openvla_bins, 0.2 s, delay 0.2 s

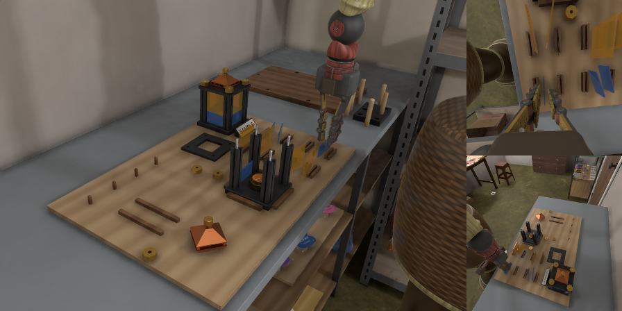R 244 -53 1077, -4 86 50, -80 -33 50, 17. Camera 546, 5 -86 -50

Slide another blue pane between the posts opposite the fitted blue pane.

128 129 128 128 128 128 33
